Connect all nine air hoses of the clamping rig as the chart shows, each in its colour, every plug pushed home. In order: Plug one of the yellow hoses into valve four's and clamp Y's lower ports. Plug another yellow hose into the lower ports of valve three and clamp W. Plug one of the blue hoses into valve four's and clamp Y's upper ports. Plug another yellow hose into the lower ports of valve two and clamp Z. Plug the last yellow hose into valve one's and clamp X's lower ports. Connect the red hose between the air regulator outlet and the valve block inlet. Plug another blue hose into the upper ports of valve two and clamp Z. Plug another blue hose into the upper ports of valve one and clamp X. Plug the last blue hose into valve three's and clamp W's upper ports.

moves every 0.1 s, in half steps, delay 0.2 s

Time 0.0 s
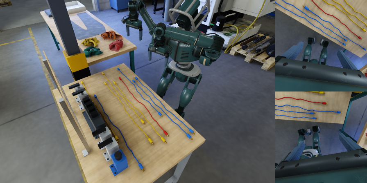C545 R493632530499600499423500564110e502595603 L532644462500600500423500564110e602603443

hold
R500496500 L500496500
R500484500e500484500 L500484500e500484500
R500470500e500468500 L500470500e500468500
R500456500e500456500 L500456500e500456500
R500448500e501454498 L500448500e499454502
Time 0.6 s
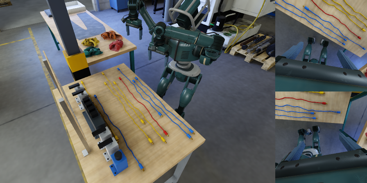C545 R493629530499600499423500564110e502594603 L532641462500600500423500564110e602602443

R500448500e501454498 L500448500e499454502
R500452500e501456498 L500452500e499456502
R500456500e500456500 L500456500e500456500
R500456500e500456500 L500456500e500456500
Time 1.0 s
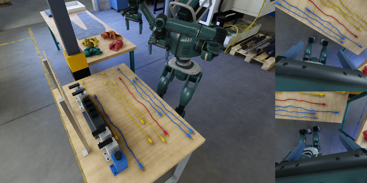C545 R493619530499600500423500564110e502584602 L532631462500600500423500564110e602593443

R500460500e500458500 L500460500e500458500
R500462500e500460500 L500460500e500460500
R500460500e500460500 L500460500e500458500
R500460500e500458500 L500460500e500458500
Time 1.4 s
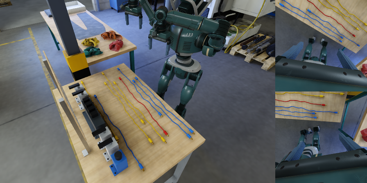C545 R493610530499600499423500564110e502575602 L532622462500600500423500564110e602584443

R500466500e499460502 L500466500e500460497
R500480500e497470503 L500480500e501472496
hold
hold
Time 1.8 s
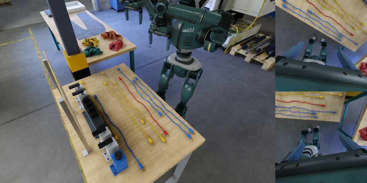C545 R493602530499600499423500564110e502566602 L532614462500600500423500564110e602575443

hold
hold
hold
B502501498
B511505490
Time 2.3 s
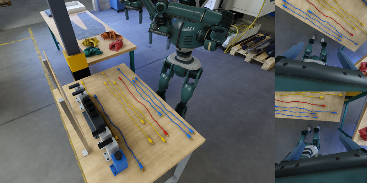C545 R493602530499600499423500564110e502565603 L532614462500600500423500564110e602574443

B524512478
B537518466
B547522457
B554524451
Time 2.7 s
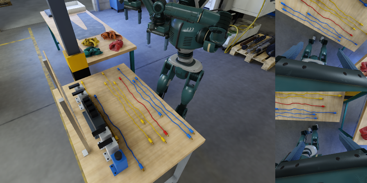C545 R491601529499600499426500567110e502565601 L527613458500600500426500567110e598573438

B558526448
B556525449
B551523453
B543519461
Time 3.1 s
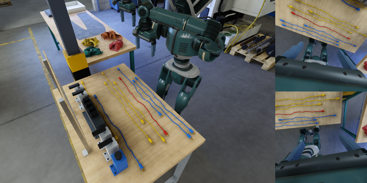C545 R482602519499600500436500577110e504565590 L508614445500600500436500577110e577573416

B532515471
B518509483
hold
hold
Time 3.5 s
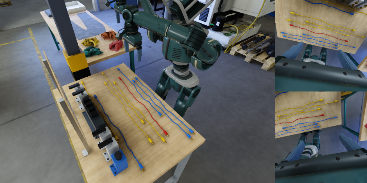C545 R475602513499600500445500583110e505565581 L492614436500600501445500583110e556573399

hold
hold
hold
hold
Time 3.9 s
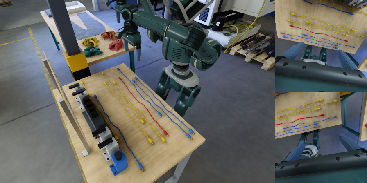C545 R475602514499600500445500584110e505565580 L493614437500600500445500584110e554573398

hold
hold
E511509
E529524
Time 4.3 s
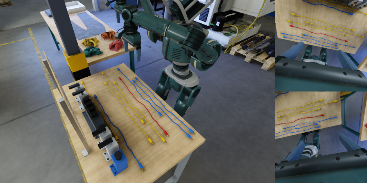C545 R475602514499600500445500584110e505565580 L493614437500600500445500584110e554573398

E543535
E540533
hold
hold
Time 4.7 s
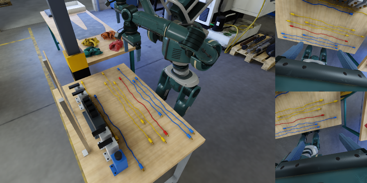C545 R475602514499600500445500584110e505565580 L492614437500600500445500584110e554573398

hold
hold
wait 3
R499500502
R492502509497504501500
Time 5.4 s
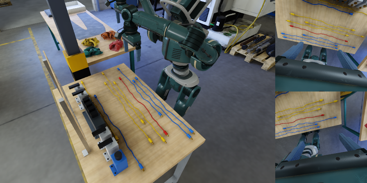C545 R475602514499600500445500584110e505565580 L492614437500600500445500584110e554573398

R480504520496510502500
R466508533493518503500
R453514546492524502500
R443524558489528502500e497546544
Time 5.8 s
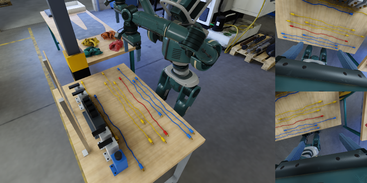C545 R472602516498600498449501586110e505566582 L492614437500600500445500584110e554573398

R436536568487532501500e497556548
R434550571488534500500
R430568574489536498500
R432584568489536495500
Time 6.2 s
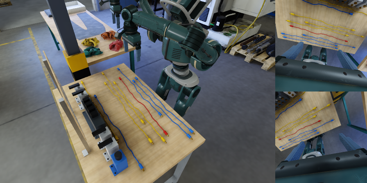C545 R460608529496599490469509595110e504576591 L492614437500600500445500584110e554573398

R434602557491534492500
R438618543495532489500e470600521
R447628523498526489500e463608509
R454632501502520489500e456608495
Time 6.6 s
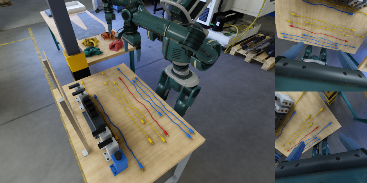C545 R444630543498598483497517598110e498600601 L492614437500600500445500584110e554573398

R461632479504516491500
R470626459507510493500e449592469
R475618443509504494500e446590455
R480600432511498498500e447574446
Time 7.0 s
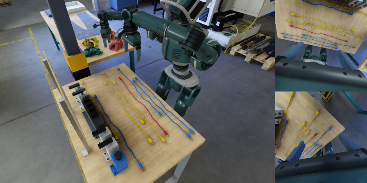C545 R436658540504599484510515598110e488622597 L492614437500600500445500584110e554573398

R486586426513496502500e453556445
R491568430512494503500e460542448
R495556432510492507500e465534448
R496544440510492507500e472526455
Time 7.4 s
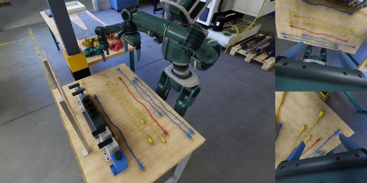C545 R433677525505600493508506599110e478635586 L492614437500600500445500584110e554573398

R497530450507492507500e476518460
R497520465506494506500e484512470
R500512478e490506482
R499504490
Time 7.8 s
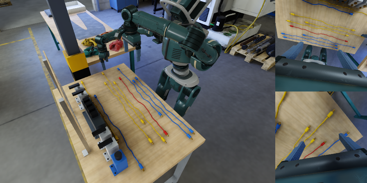C545 R432683515501600499503501600110e473639578 L492614437500600500445500584110e554574398

hold
R500500500500500500500
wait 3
R500502493501498503460 L500510488499500502460
R500506486501496506460 L502524475497500505460
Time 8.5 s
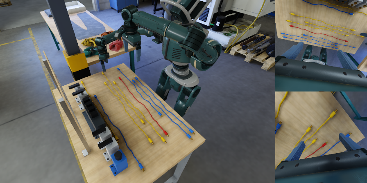C545 R432684513500600500502500600110e472639576 L492614437500600500445500584110e554573398

R499508473500492512460 L505546453493500510460
R498512463499488516460 L507560435491500513460
R497514457498486518460 L507570423490500515460
R496514452498486518460 L507576421490500515460
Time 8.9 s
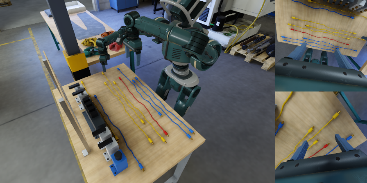C545 R431686509494600500498500600082e471640575 L493621430495600497445500584086e557575394

R495514453498486518460 L508578419490500515460e546532449
R496514452497484519460 L508576419489500517460e547530454
R496514455497484519460 L508574422489500517460e546534459
R497514453497486519460 L510576420489500517460e545540460
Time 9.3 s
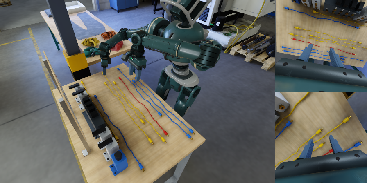C545 R430689499481598498488500599046e470643570 L495637413484598490445500583050e566582382

R497514450497486519467 L508576419490500515464
R496514452495486518500 L508574419490500515500
R496514452493484517500 L508576422487500516500
R498512453495486518500 L508576422487500516500
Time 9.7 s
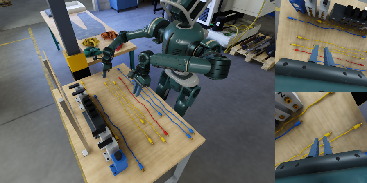C545 R430692489468594493477500597010e469647566 L496653396473595483445499583014e576590373

R499512451495486518500 L508576419489500517500
R497512450492486519500 L509576417489502517500
R497514450492484519500 L510576420489502517500e537542484
R499512451493484517500 L508574422489500517500
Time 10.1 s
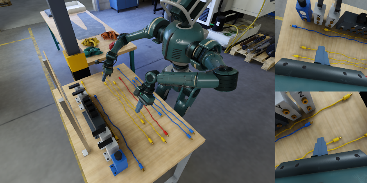C545 R429694479457589485466500594000e468650561 L498669379462589475445500584000e584600367

R499512451492486516500 L508574422489500517500
R499512451491486518500 L510576420490500515500
R496514452491486518500 L507574421490500515500
R494518451490486515500 L502574425489500517500e518560495
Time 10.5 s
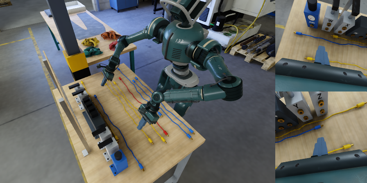C545 R428697468448582475457500590000e469653557 L500685363452582469446500584000e592610364

R485526454490486515500e504516491 L492572432490500515500e503562499
R474534459492488512500e507520478 L479564445492500512500
R472532470495492508500e507516478 L474548464495500508500
R478528478497496505500 L475534479496500507500
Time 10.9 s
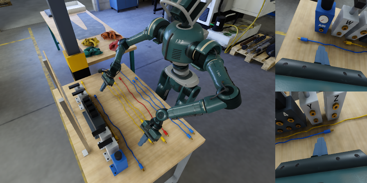C545 R426701458442573465448500585000e469657553 L499700348443574463446500584000e595621363

R487514491498498503500 L485514490
R497506498 L495504497
hold
hold
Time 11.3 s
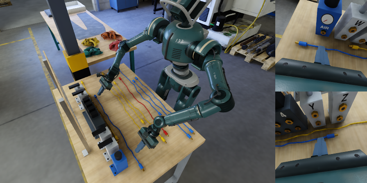C545 R422706454441571461445500584000e470660549 L495706343441571461446500584000e590627364

R491506496 L493506496501498498500
R481514490501500498500 L486516488502498497500
R469522485503500495500 L478524483503500495500
R466526482503500495500 L474528481503502495500
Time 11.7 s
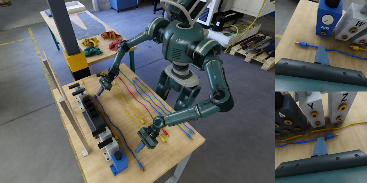C545 R421707454441571461445500584000e470660549 L494707343441571461445500584000e590627364

R469526485503500495500 L478526483503500495500
R479524488503500495500 L482522488503500495500
R485516490502500497500 L485514490
R492510495502500497500 L489510495501500498500
